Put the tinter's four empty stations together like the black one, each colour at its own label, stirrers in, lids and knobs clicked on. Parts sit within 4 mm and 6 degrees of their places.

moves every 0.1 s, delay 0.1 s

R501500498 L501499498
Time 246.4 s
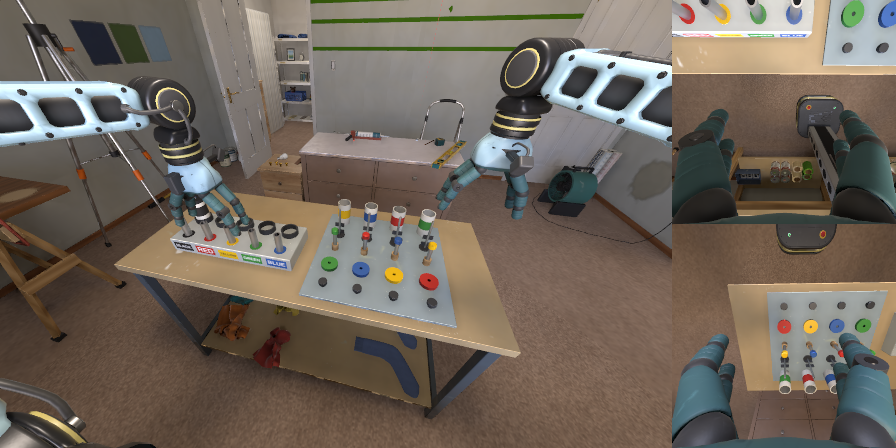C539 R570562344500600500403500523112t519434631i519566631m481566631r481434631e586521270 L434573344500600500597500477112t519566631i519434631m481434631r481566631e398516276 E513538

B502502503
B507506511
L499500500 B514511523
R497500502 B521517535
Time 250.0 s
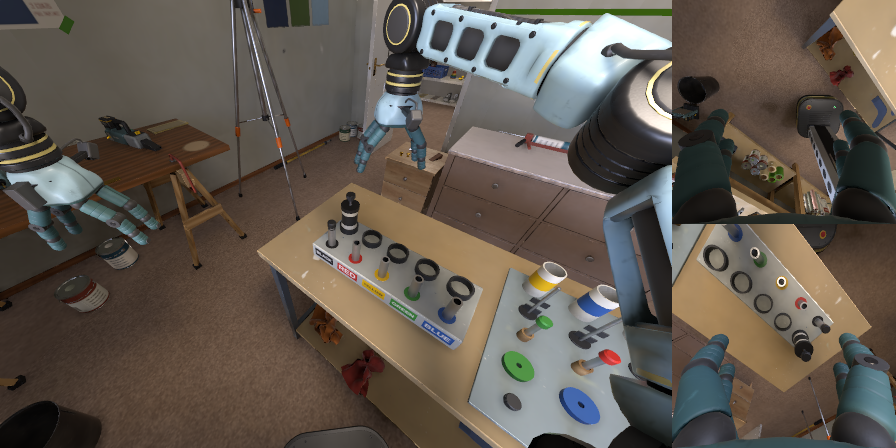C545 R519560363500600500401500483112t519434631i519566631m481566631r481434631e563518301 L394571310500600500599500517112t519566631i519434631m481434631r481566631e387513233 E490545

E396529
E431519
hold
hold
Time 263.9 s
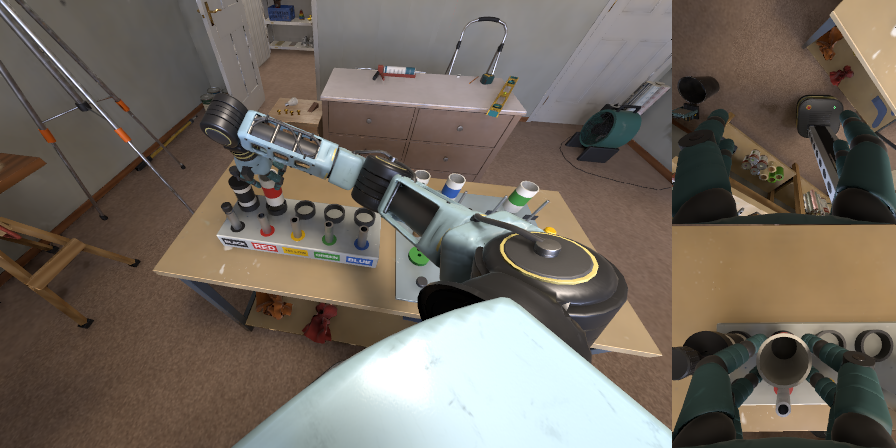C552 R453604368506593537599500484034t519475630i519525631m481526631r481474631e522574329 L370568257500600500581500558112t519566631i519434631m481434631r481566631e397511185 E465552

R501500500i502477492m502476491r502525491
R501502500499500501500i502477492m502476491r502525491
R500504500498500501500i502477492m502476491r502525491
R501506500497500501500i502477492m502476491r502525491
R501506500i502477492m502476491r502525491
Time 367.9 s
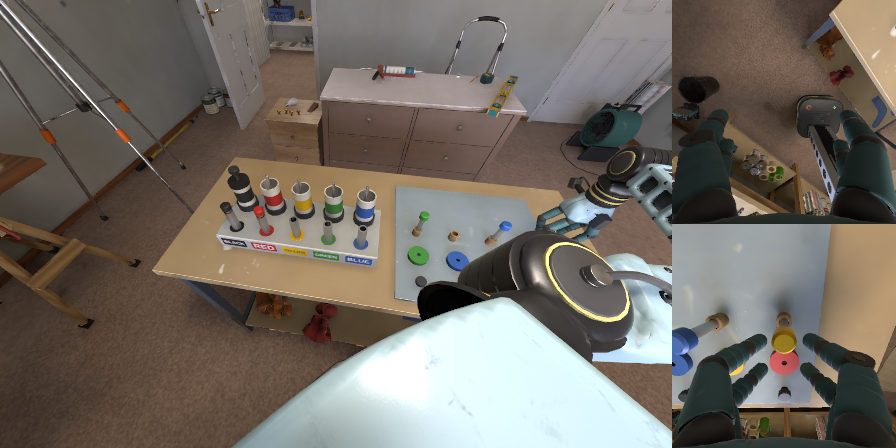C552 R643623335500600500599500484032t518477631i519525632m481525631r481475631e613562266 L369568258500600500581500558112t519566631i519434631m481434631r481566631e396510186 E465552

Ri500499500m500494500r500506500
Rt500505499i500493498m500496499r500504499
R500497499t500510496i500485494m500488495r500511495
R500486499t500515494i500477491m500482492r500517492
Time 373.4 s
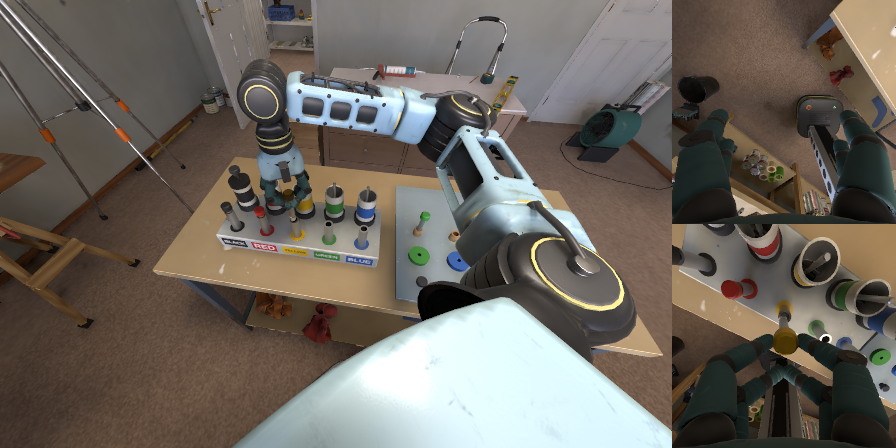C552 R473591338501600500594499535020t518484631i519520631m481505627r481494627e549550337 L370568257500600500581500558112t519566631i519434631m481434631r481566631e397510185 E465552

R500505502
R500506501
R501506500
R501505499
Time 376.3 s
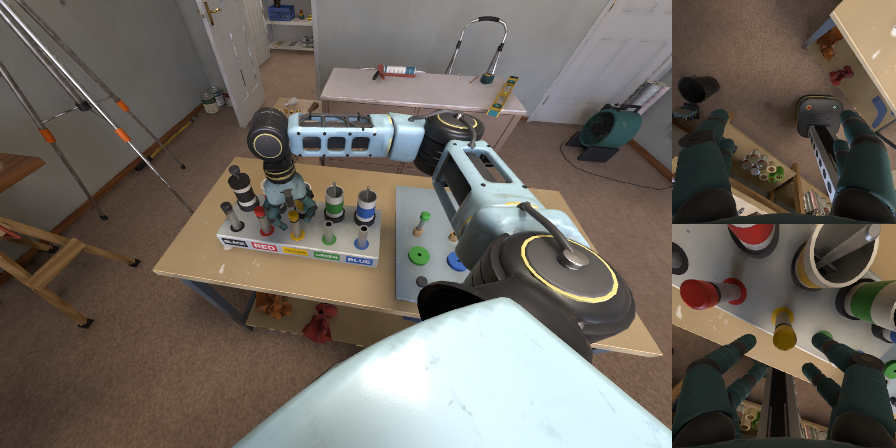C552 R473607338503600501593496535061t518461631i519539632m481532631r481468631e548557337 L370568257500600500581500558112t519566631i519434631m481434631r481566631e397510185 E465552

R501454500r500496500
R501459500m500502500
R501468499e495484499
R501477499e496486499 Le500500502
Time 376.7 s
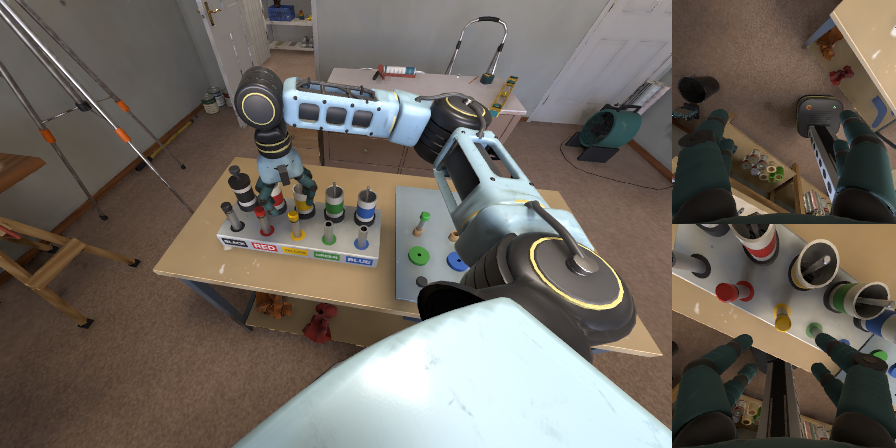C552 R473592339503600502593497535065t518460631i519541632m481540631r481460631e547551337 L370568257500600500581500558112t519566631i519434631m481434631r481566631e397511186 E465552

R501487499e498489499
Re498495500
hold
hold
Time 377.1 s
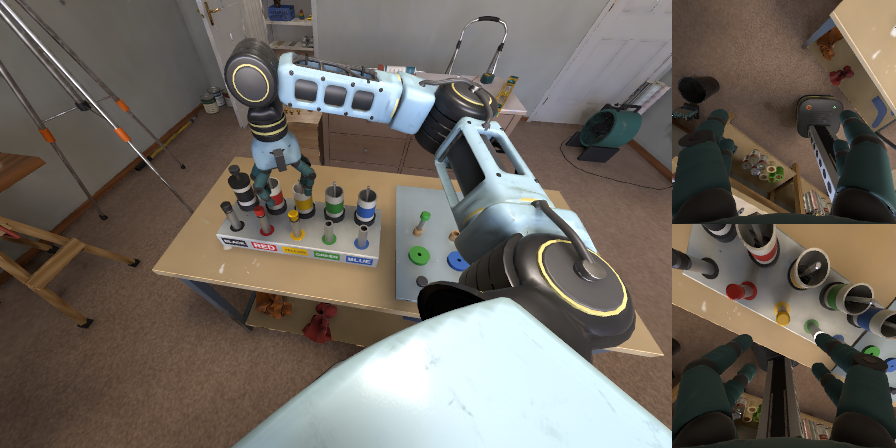C552 R473585338503600501593496535065t518460631i519541632m481540631r481460631e547546337 L370568257500600500581500558112t519566631i519434631m481434631r481566631e397510186 E465552

hold
hold
B501501497
B504505488
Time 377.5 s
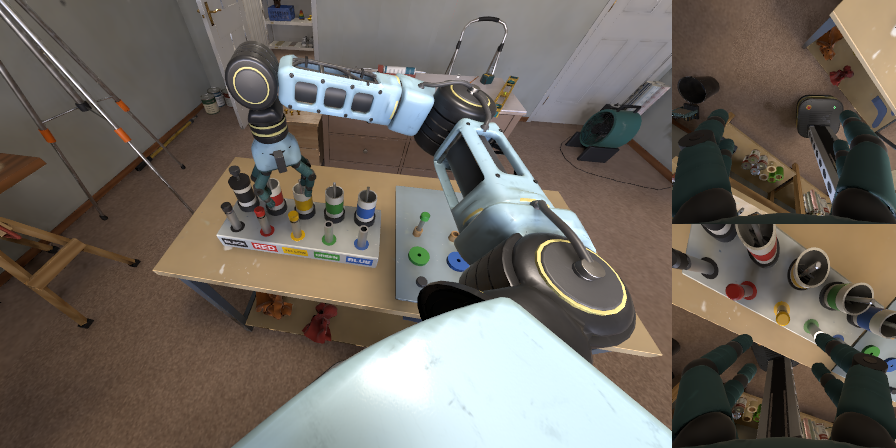C552 R473586338503600501593496535065t518460631i519541632m481540631r481460631e546547337 L370568257500600500581500558112t519566631i519434631m481434631r481566631e397510185 E465552

B508510474
B512515461
B516520449
B520523440
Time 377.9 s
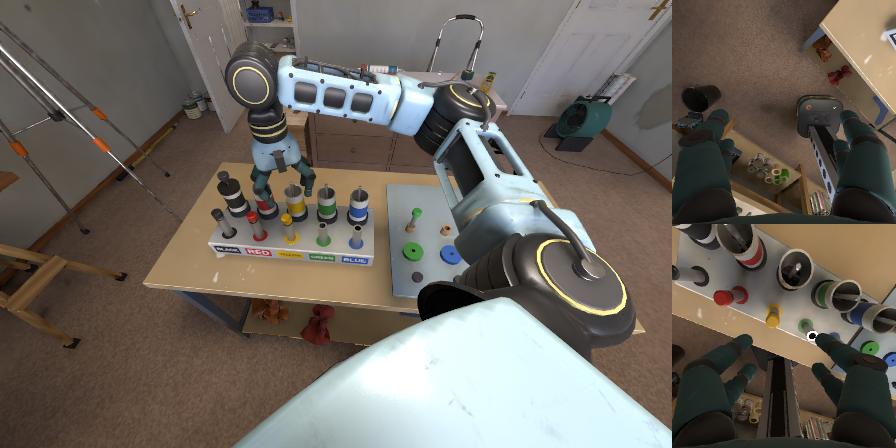C552 R473586339503600501593496535065t518460631i519541632m481540631r481460631e545547338 L369568258500600500581500558112t519566631i519434631m481434631r481566631e398510184 E465552

B523526432
B524528427
B525529424
B525528424
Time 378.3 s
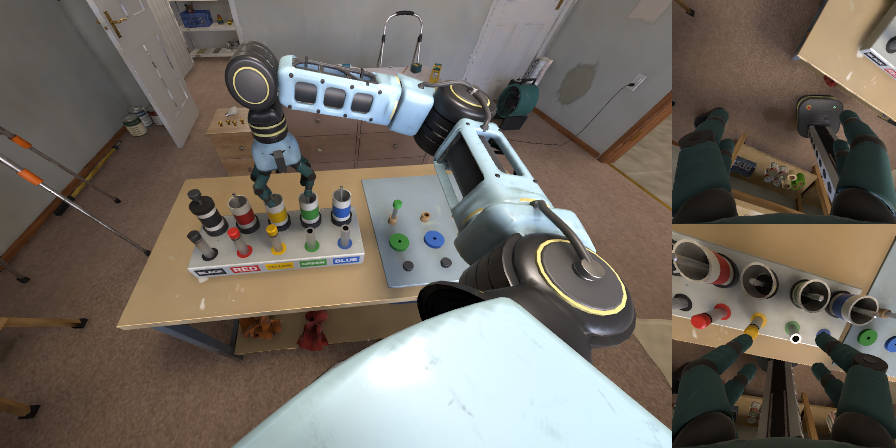C552 R473586338504600501593496535065t518460631i519541632m481540631r481460631e545547338 L369568257500600500581500558112t519566631i519434631m481434631r481566631e400510183 E465552

B524527426
B522525432
B519522440
B516519450
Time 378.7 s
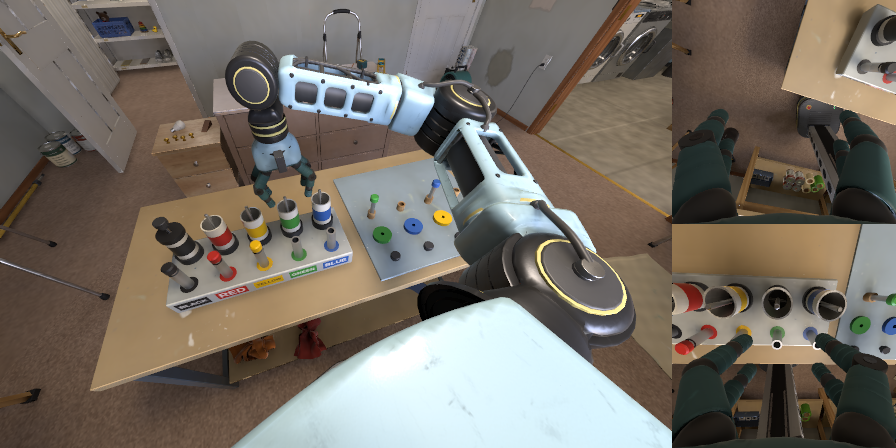C552 R473586338504600501593496535065t518460631i519541632m481540631r481460631e547547337 L370568257500600500581500558112t519566631i519434631m481434631r481566631e397510186 E465552

B512515461
B508510474
B504504488
hold
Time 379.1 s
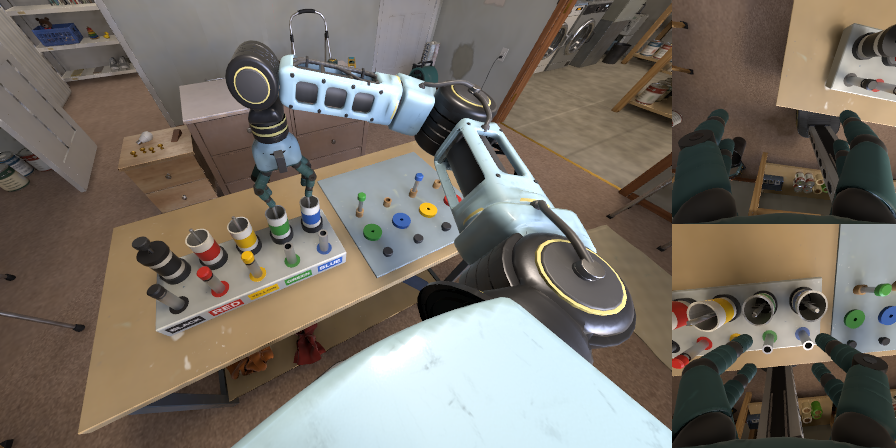C552 R474586338504600501593496535065t518460631i519541632m481540631r481460631e547547337 L370568257500600500581500558112t519566631i519434631m481434631r481566631e398510185 E465552

hold
hold
hold
hold
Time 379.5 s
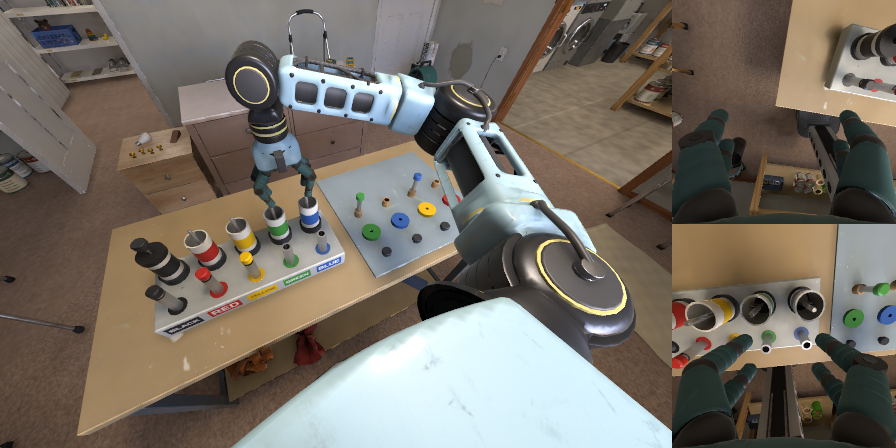C552 R473586338503600501593496535065t518460631i519541632m481540631r481460631e546547337 L370568257500600500581500558112t519566631i519434631m481434631r481566631e397510185 E465552

R513501508
R528503517500499501500
R545506527500498501500
R554509533500497501500
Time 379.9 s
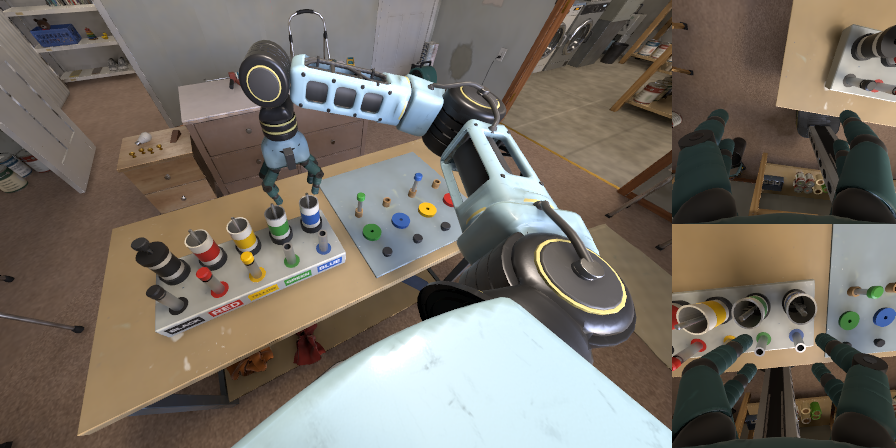C552 R479587342503600501593497536065t518460631i519541632m481540631r481460631e551547337 L370568257500600500581500558112t519566631i519434631m481434631r481566631e397510185 E465552

R559512536
R559514536499497501500
R557519535
R556523534500497501500
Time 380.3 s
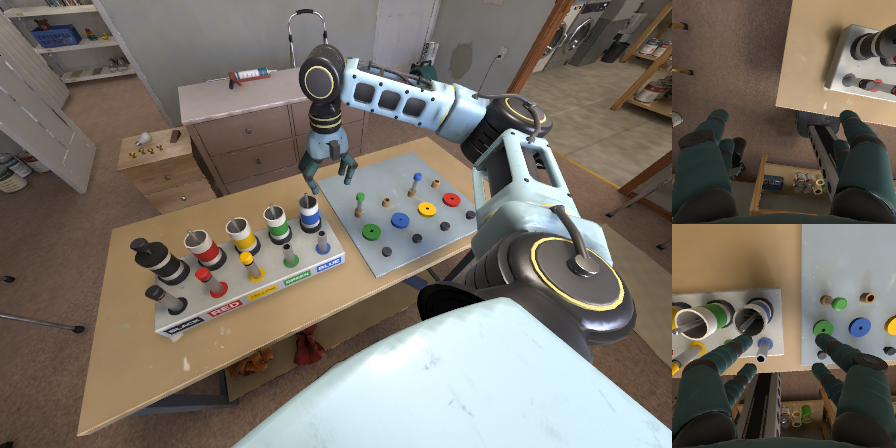C552 R495590353502600501592498539065t518460631i519541632m481540631r481460631e567550334 L370568257500600500581500558112t519566631i519434631m481434631r481566631e397510185 E465552

R552532532500497501500
R548539529
R537545523500498500500
R527547516501498500500
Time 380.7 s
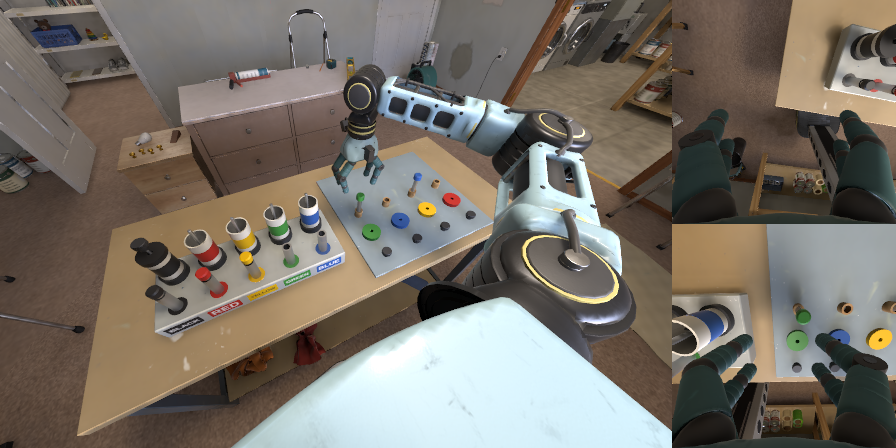C552 R513601364500600500591500542065t518460631i519541632m481540631r481460631e580554328 L369568257500600500581500558112t519566631i519434631m481434631r481566631e397511185 E465552

R515541508e507503496
R507530503e503501498
R503517500e500500500
Re499503500
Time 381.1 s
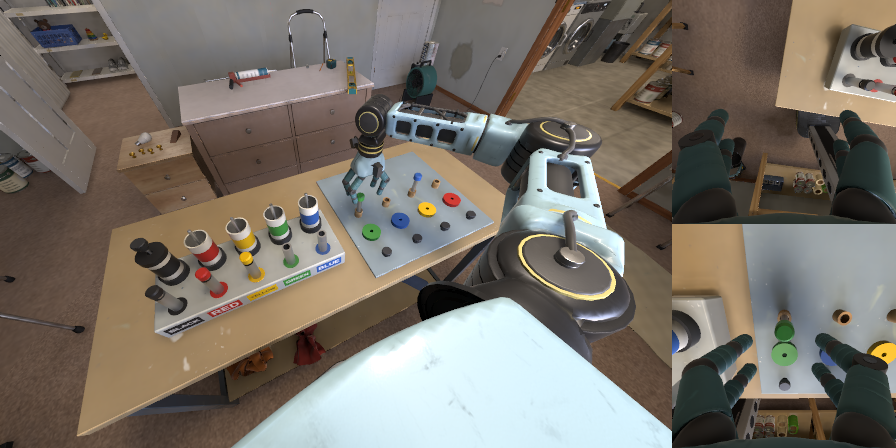C552 R520615369500600500590500543065t518460631i519541632m481540631r481460631e583555325 L369568257500600500581500558112t519566631i519434631m481434631r481566631e396510185 E465552

hold
hold
hold
hold
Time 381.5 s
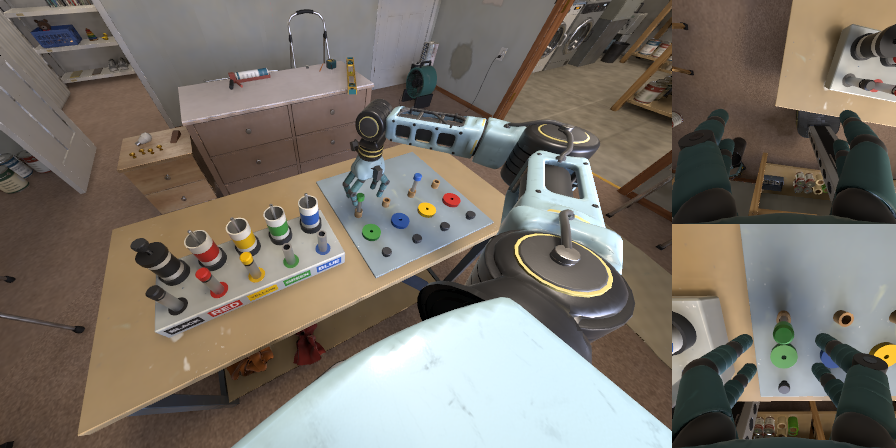C552 R520618369500600500590500543065t518460631i519541632m481540631r481460631e584556325 L369568257500600500581500558112t519566631i519434631m481434631r481566631e396511185 E465552

R500507499t500512500i500489500m500488500r500512500
R500515499
R500518499t500512500i500489500m500488500r500512500
R500515499t500512500i500487500m500488500r500512500
R501509499t500512500i500487500m500488500r500512500
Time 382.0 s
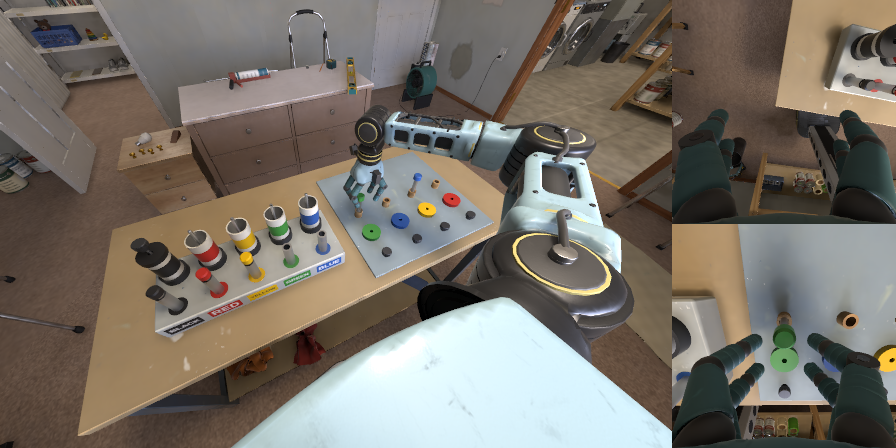C552 R520621369500600500590500543046t518470631i519532632m481531631r481469631e583557326 L369568257500600500581500558112t519566631i519434631m481434631r481566631e397511186 E465552

Rt500511500i500487500m500488500r500512500
Rt500504498i500493498m500494498r500506498
Rt500508497i500487495m500488496r500511496
Rt500513494i500479491m500483492r500517492
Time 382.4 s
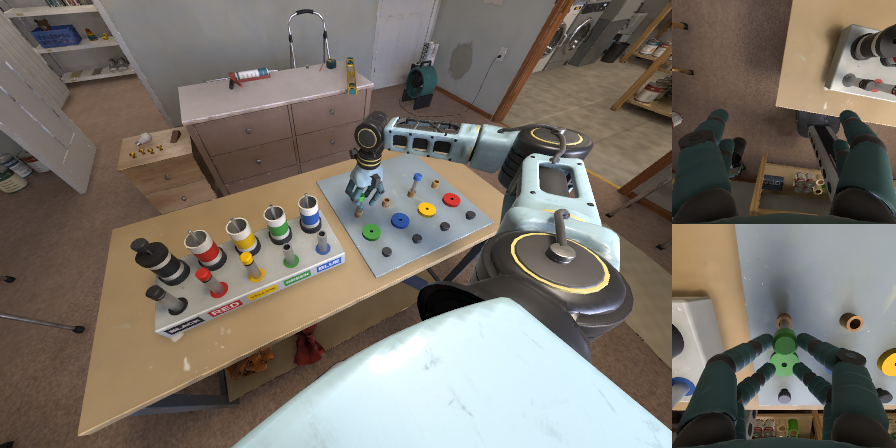C552 R520624369500600500590500543022t518482632i519520632m481517631r481483631e583558326 L369568257500600500581500558112t519566631i519434631m481434631r481566631e397511186 E465552

R500497499t500514495i500479491m500484493r500516493
R500485499t500515495i500478491m500489495r500511495
R500470499t500512496i500481493m500495498r500505498
R498455497t500508498i500488496m500501501r500499501
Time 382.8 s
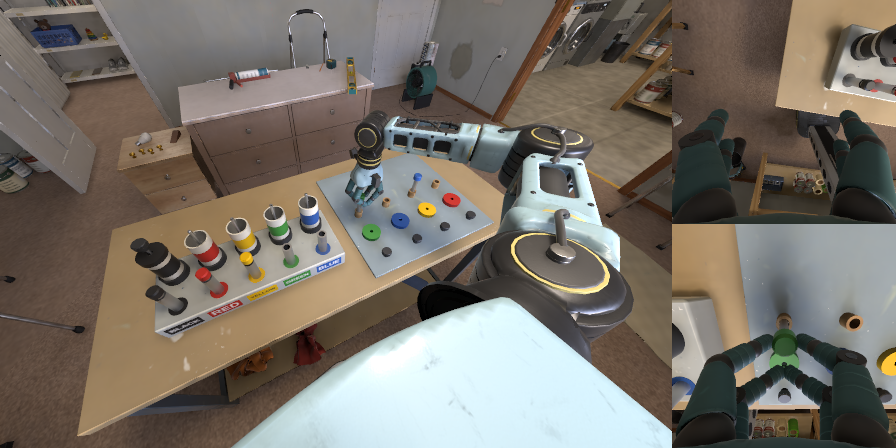C552 R520623369500600500590500543020t518483630i519519631m481506626r481494626e583557325 L369568257500600500581500558112t519566631i519434631m481434631r481566631e397511185 E465552

R495446493t500506499i500490497m500503502r500497502
R488442485t500508498i500487496m500500501r500499501
R480443477t500510497i500485495m500497499r500502499e491487506 Le500500503
R471448468t500511496i500483494m500495498r500505498
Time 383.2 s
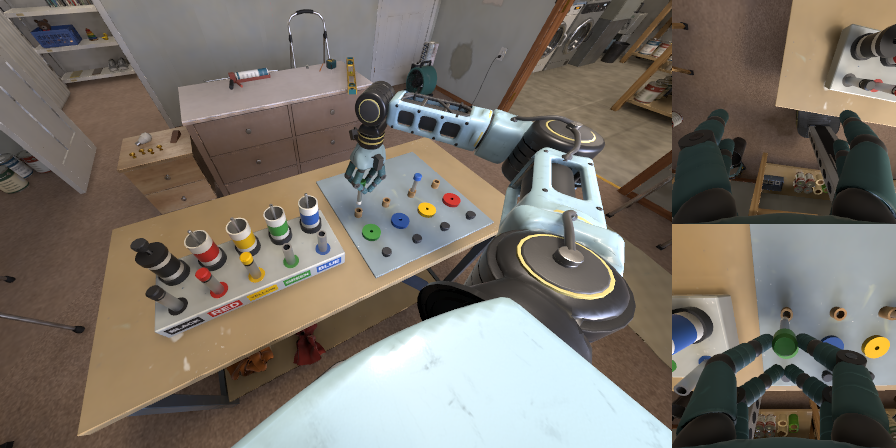C552 R519608368500600501590500543021t518482631i519519631m481508628r481492628e583555325 L369568257500600500581500558112t519566631i519434631m481434631r481566631e396511185 E465552

R466455462t500513495i500481493m500494497r500507497
R461462457t500514494i500479491m500492496r500508496
R459469454i500478491r500508496
R457475452499500500500m500492496
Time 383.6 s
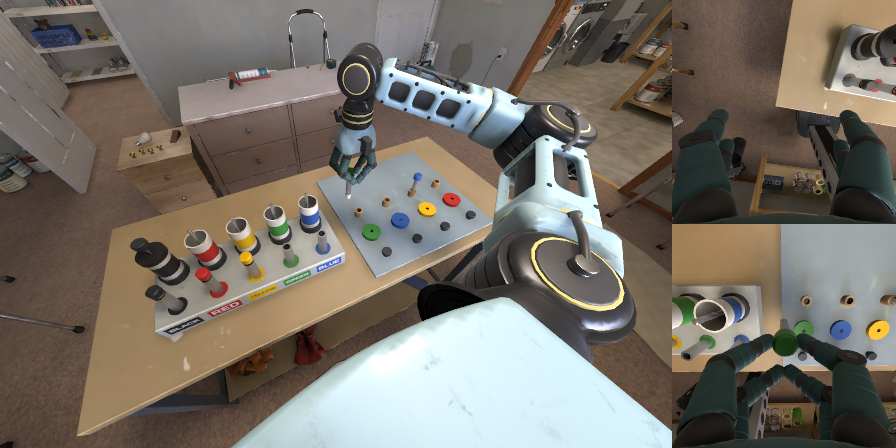C552 R508590355500600501590500543020t518483631i519519631m481506627r481494627e578550329 L369568257500600500581500558112t519566631i519434631m481434631r481566631e397510186 E465552

R456480450
R454485449e459489514
R453490448e455487512
R454497448e454484509
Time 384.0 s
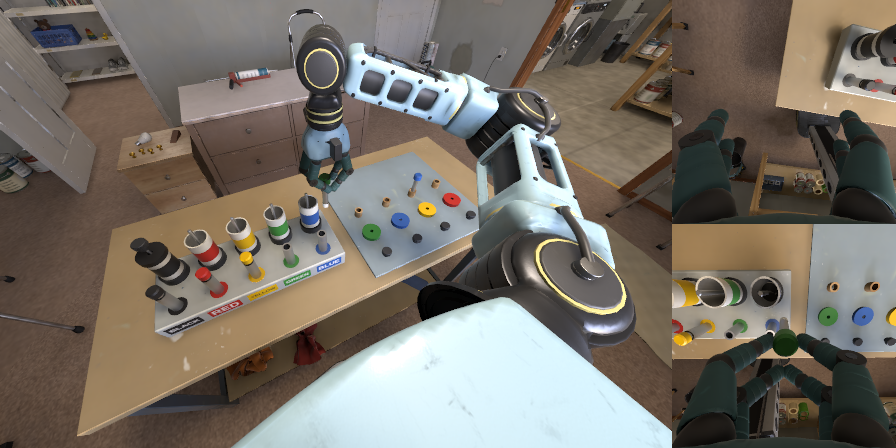C552 R493582339500600501590500543019t518484630i519519631m481506627r481494627e566548334 L370568257500600500581500558112t519566631i519434631m481434631r481566631e397510186 E465552

R455504450e454484506
R460515455e461474501
R468524463e470456493
R481527477e483456490
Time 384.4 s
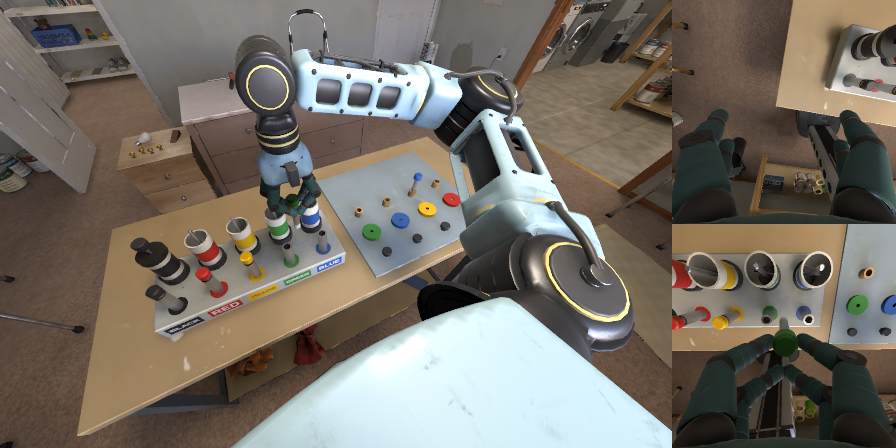C552 R477583322501600501590499543019t518484630i519519631m481506627r481494627e551541336 L370568257500600500581500558112t519566631i519434631m481434631r481566631e397510186 E465552

R492524489e492471492
R499516497e498487496
hold
hold
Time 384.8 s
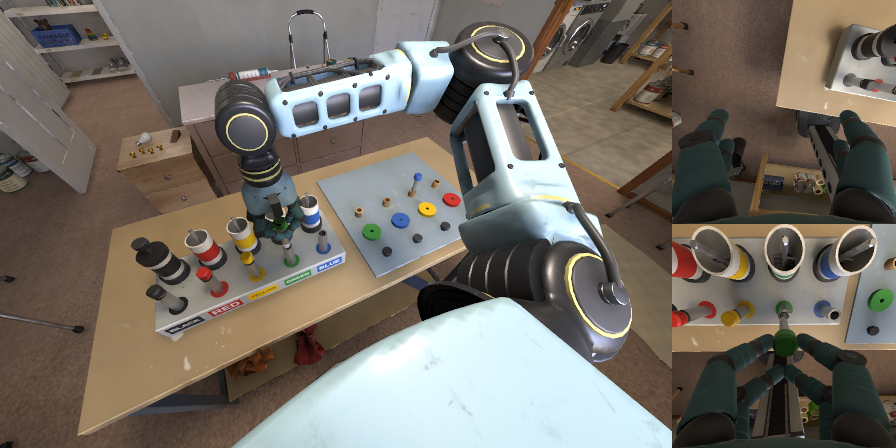C552 R472591317501600500590499543019t518484630i519519631m481506627r481494627e547530334 L370568257500600500581500558112t519566631i519434631m481434631r481566631e397510186 E465552

R501500499t500509497i500483494m500498499r500502499
Rt500505499i500489496m500503501r500497501
hold
Rt500506498
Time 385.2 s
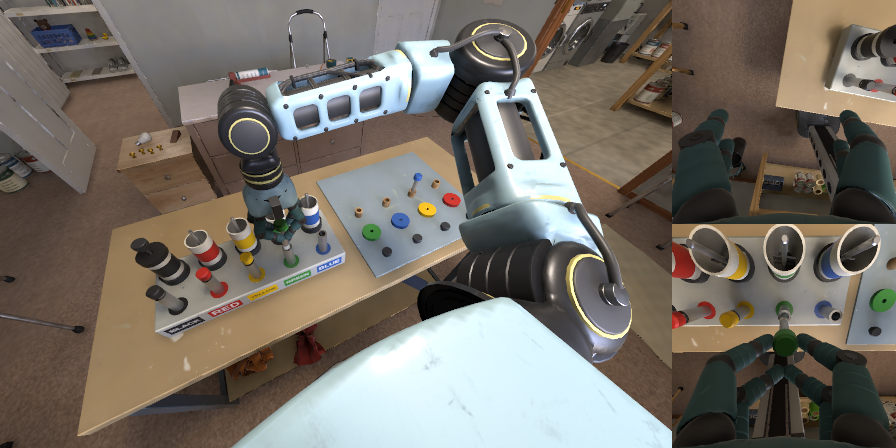C552 R472592317500600500590500543020t518483631i519519631m481507628r481493627e547530333 L370568257500600500581500558112t519566631i519434631m481434631r481566631e397510186 E465552

hold
R501501502
R500502504
R500504504
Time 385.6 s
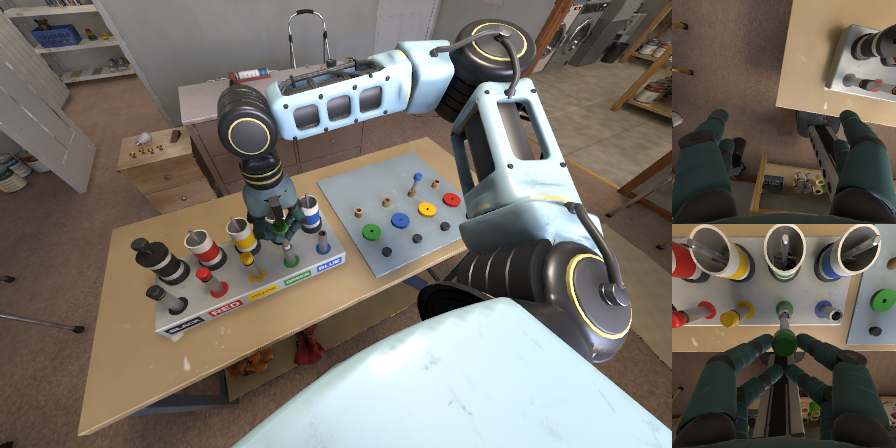C552 R472592317500600500590500543021t518482631i519519631m481508628r481491628e547530333 L370568257500600500581500558112t519566631i519434631m481434631r481566631e397510186 E465552

R500505503
R501506501
R501506500
R501505499
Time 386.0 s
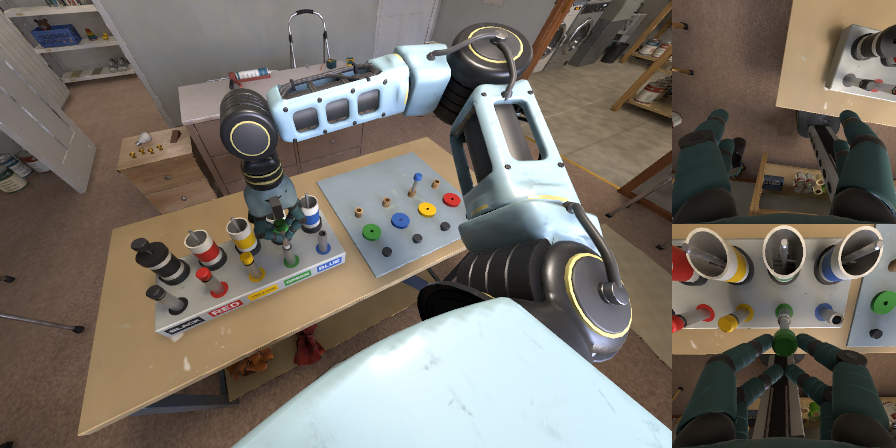C552 R472594318500600500590500543021t518483631i519519631m481508628r481491628e546531334 L370568257500600500581500558112t519566631i519434631m481434631r481566631e397510186 E465552

hold
hold
hold
R501513499
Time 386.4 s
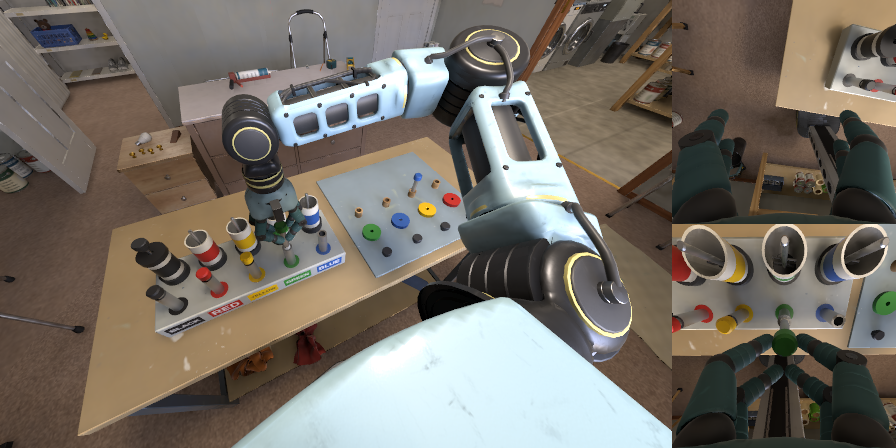C552 R472595318500600500590500543021t518483631i519519631m481508628r481491628e546531334 L370568257500600500581500558112t519566631i519434631m481434631r481566631e397510186 E465552

R501526499e494501500
R500536499501500499500e488492497
R500536499t500508498i500488496m500499500r500501500e484485494
R500529499501500499500t500509497i500486495m500497499r500503499e484485494
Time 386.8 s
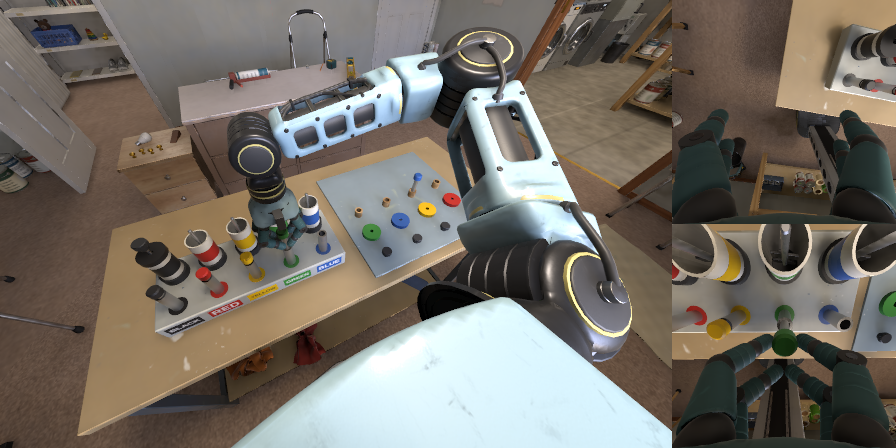C552 R471602318501600500590499543021t518482631i519519631m481508628r481491628e544531334 L370568257500600500581500558112t519566631i519434631m481434631r481566631e397510186 E465552

R501521499t500510496i500484494m500495498r500505498e487489495
R502512500t500512495i500482493m500494497r500506497e492494497
Rt500513495i500480492m500493496r500507497
Rt500511496i500482493m500495498r500505498
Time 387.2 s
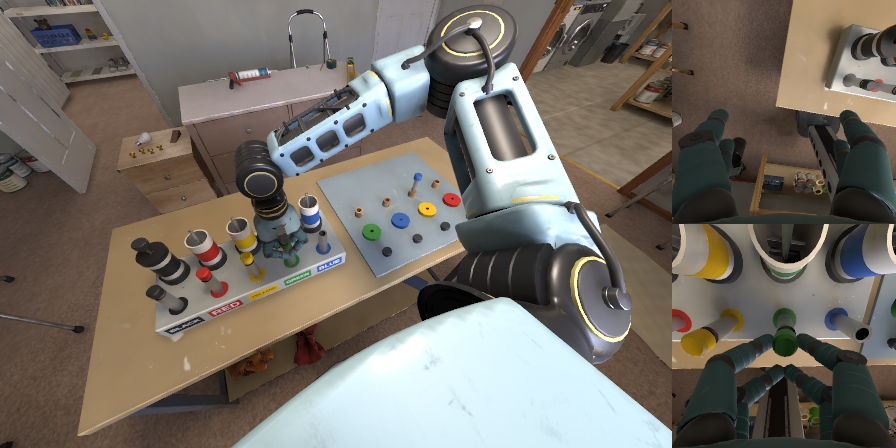C552 R471611318502600501590498543020t518483631i519519631m481506627r481493627e540527332 L370568257500600500581500558112t519566631i519434631m481434631r481566631e397510186 E465552

Rt500506498i500488496m500502501r500498501
Ri500489496m500503501r500497501
hold
Rt500503499i500494498m500501500r500499500
R501499500t500501500i500499500m500498500r500502500
Rt500498500i500502500m500501500r500499500
R501498499t500496500i500504500m500503500r500497500
R501498499t500489500i500510500m500514502r500486502
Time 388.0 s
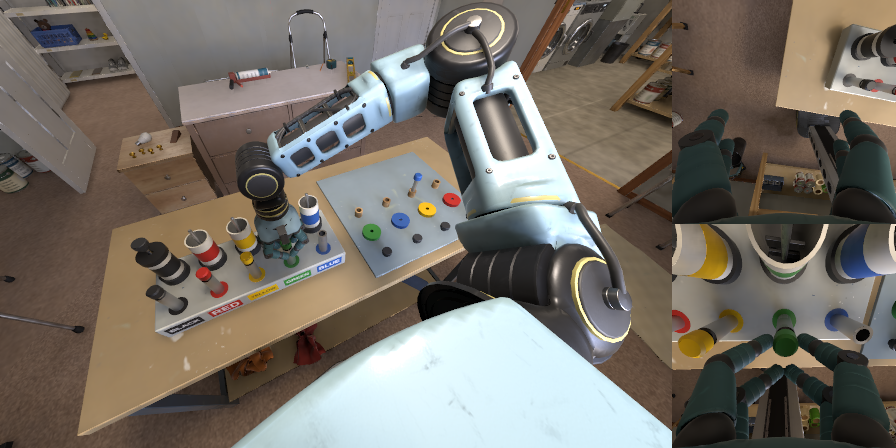C552 R471611318501600501590498543023t518482631i519521631m481508628r481492628e540526332 L370568257500600500581500558112t519566631i519434631m481434631r481566631e397510186 E465552

R501498499t500478500i500521500m500528503r500473503
R501490500t500482500i500516499m500527502r500474502
R502476500i500510499m500519501r500481501
R507462506m500510500
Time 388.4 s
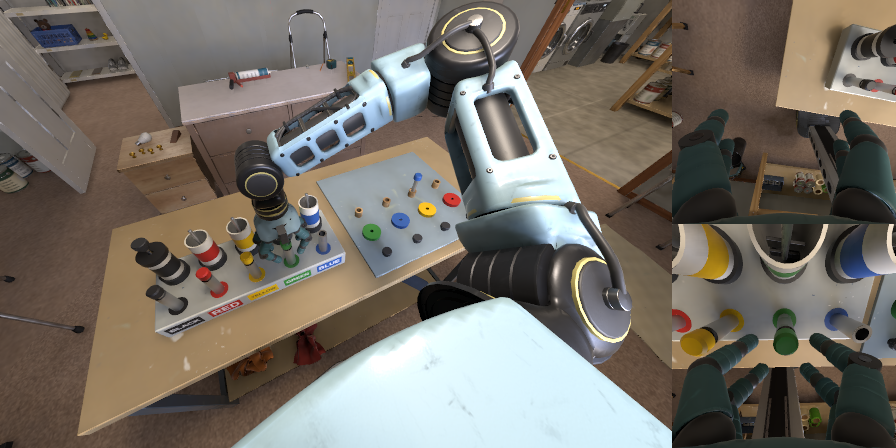C552 R471611318502600501590498543052t518466631i519535632m481526631r481474630e540526332 L370568257500600500581500558112t519566631i519434631m481434631r481566631e397510186 E465552

R517454517i500501500r500495500
R529457529e540493495
R539467539e547500495
R546479545e550508495
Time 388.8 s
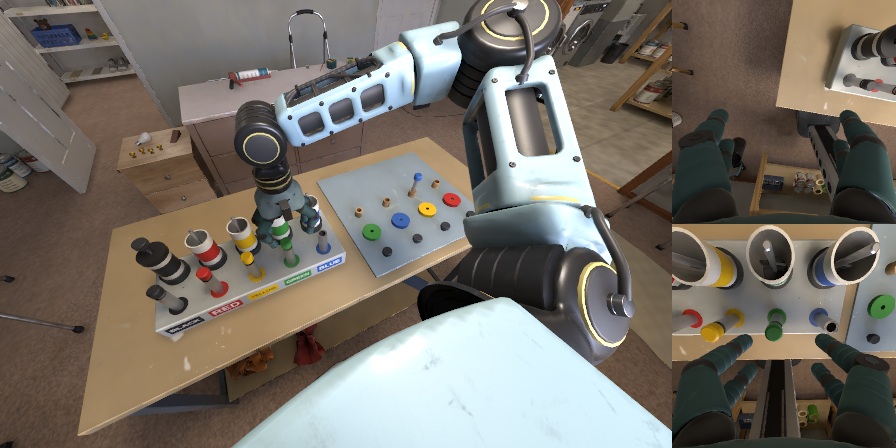C552 R476596323501600501590499543064t518460631i519540631m481540631r481461631e550523331 L370568257500600500581500558112t519566631i519434631m481434631r481566631e397510186 E465552

R550489548e550515495
R553496548e548519494
R554501547e546525493
R555504546e540530493
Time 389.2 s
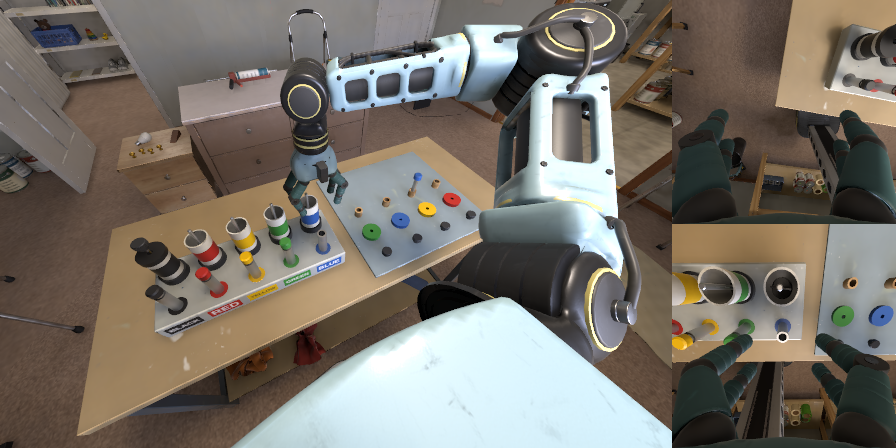C552 R491590338500600501590499543065t518460631i519540631m481540631r481460631e567527329 L369568257500600500581500558112t519566631i519434631m481434631r481566631e397510186 E465552

R555507545500500499500e537531491
R556509544e533527489
R556511543e528527489
R557512542501500500500e525525488
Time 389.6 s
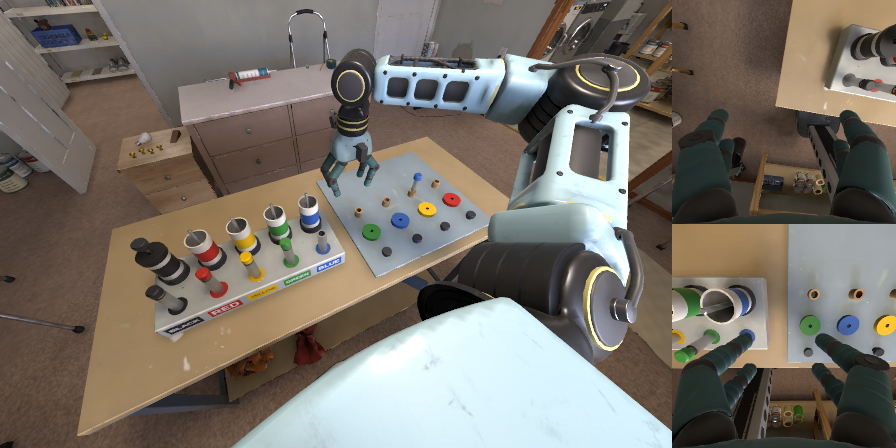C552 R509592354500600500590500543065t518460631i519540631m481540631r481460631e581537325 L369568257500600500581500558112t519566631i519434631m481434631r481566631e397510186 E465552

R558514541e521521488
R558515540
R558517538
R558518537
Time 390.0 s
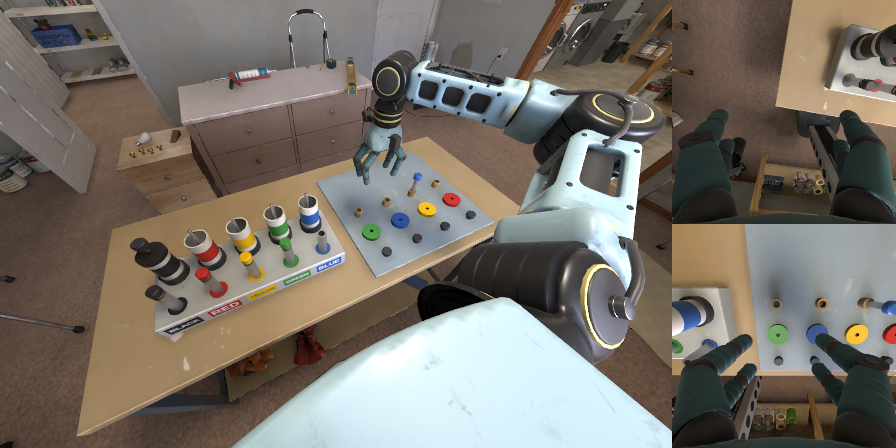C552 R528596369499600500590501543065t518460631i519540631m481540631r481460631e589545321 L369568257500600500581500558112t519566631i519434631m481434631r481566631e397510186 E465552

R559520536
R559521534
R560524532500500499500
R557526529
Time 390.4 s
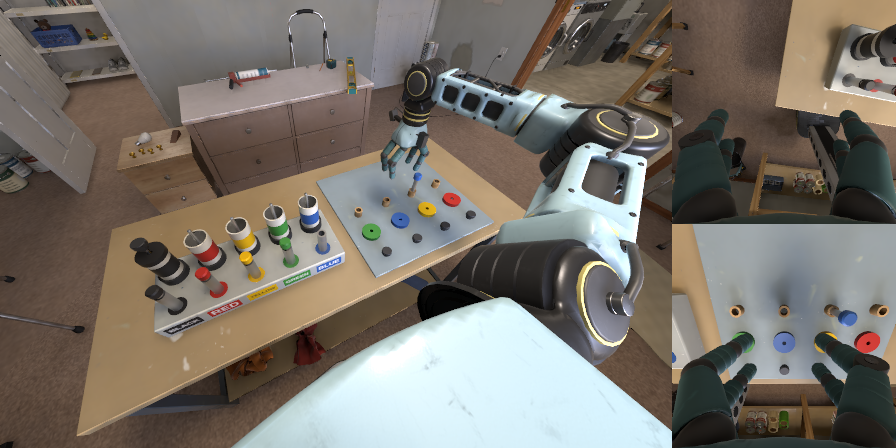C552 R545602380499600500590501543065t518460631i519540631m481540631r481460631e592549318 L369568257500600500581500558112t519566631i519434631m481434631r481566631e397510186 E465552

R552528525
R541527519
R528524512
R516518506
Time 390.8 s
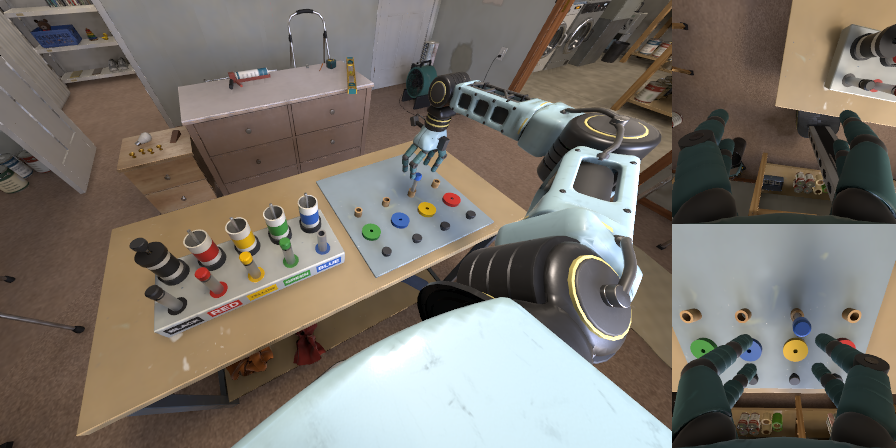C552 R566612391499600499590502543065t518460631i519540631m481540631r481460631e591550319 L369568257500600500581500558112t519566631i519434631m481434631r481566631e396510186 E465552

hold
hold
hold
hold
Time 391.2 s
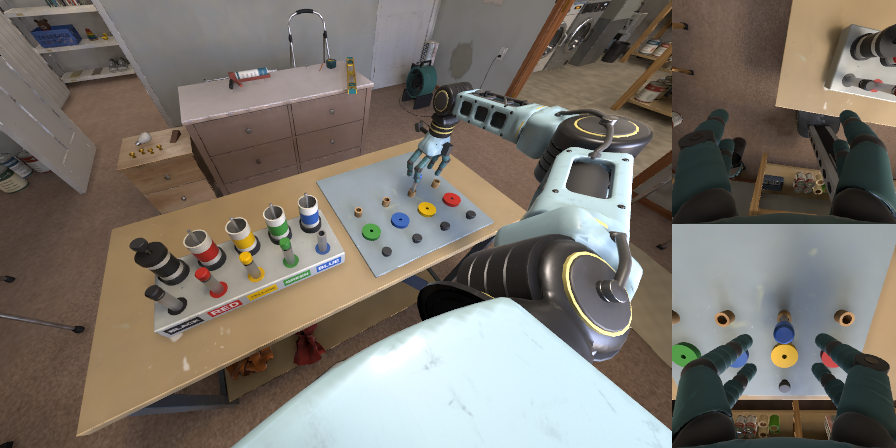C552 R570617392500600499590501543065t518460631i519540631m481540631r481460631e591551320 L369568257500600500581500558112t519566631i519434631m481434631r481566631e397510186 E465552

hold
hold
R499499499
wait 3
R500507498t500506500i500494500m500494500r500506500
R500515498t500512500i500488500m500488500r500512500
R501518498t500512500i500488500m500488500r500512500
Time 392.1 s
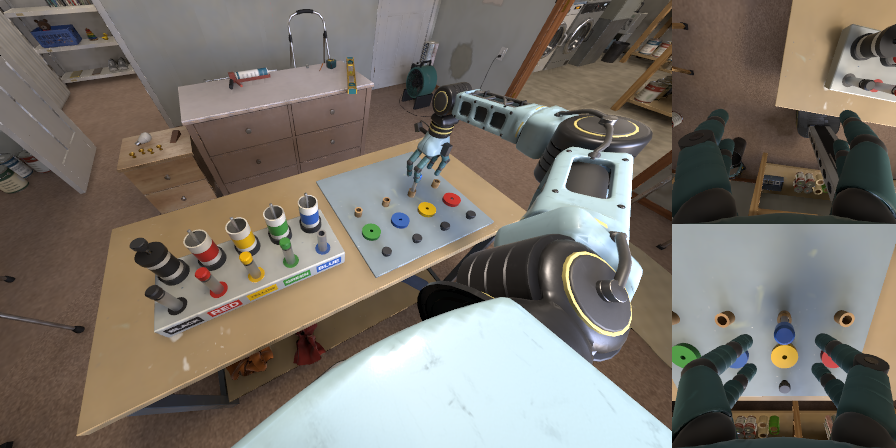C552 R569617392500600500590500543062t518461631i519539631m481539631r481461631e591551320 L369568257500600500581500558112t519566631i519434631m481434631r481566631e397510186 E465552

R501515498t500512500i500488500m500488500r500512500
R500509499t500512500i500488500m500488500r500512500
Rt500512500i500488500m500488500r500512500
R500500499t500502500i500497500m500498500r500502500
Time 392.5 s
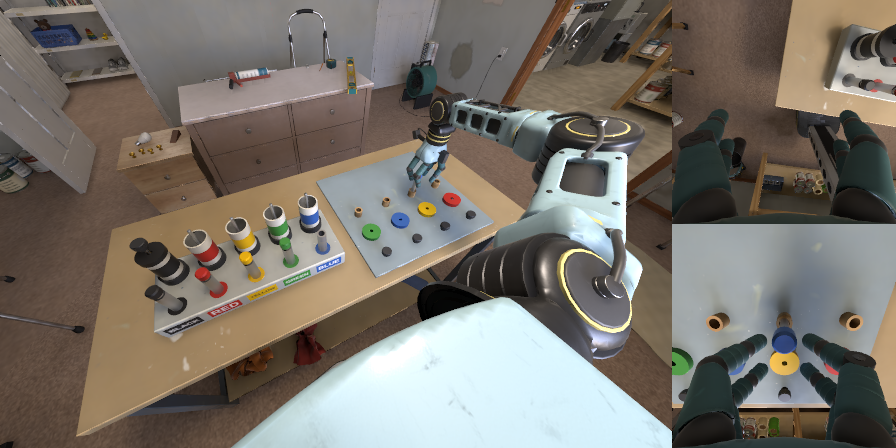C552 R569623392500600500590500543032t518477631i519525631m481524631r481476631e590551320 L369568257500600500581500558112t519566631i519434631m481434631r481566631e397510186 E465552

Rt500504499i500493498m500493498r500506498
Rt500509497i500485495m500487495r500513495
R500497498t500514495i500479492m500480492r500520492
R500486498r500515494
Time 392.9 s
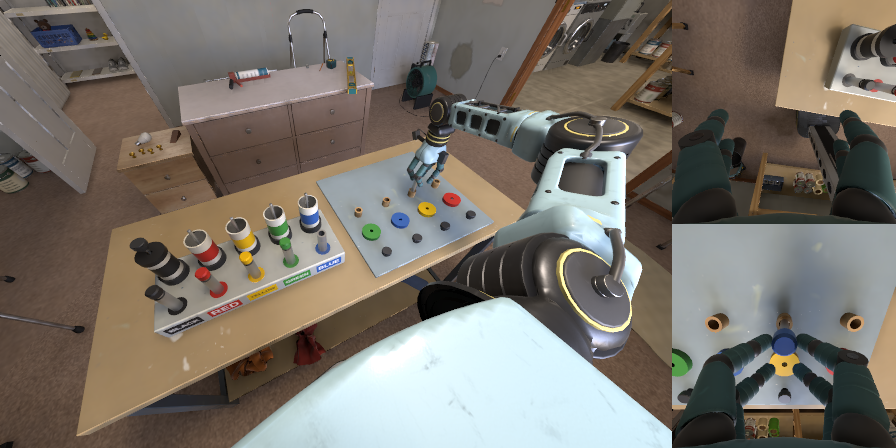C552 R569623392500600500590500543021t518482631i519519631m481515629r481485629e590551320 L369568257500600500581500558112t519566631i519434631m481434631r481566631e397510186 E465552

R499473498t500515495i500479492m500490496r500510496
R495464495
R489462489t500514495i500478491
R477464479
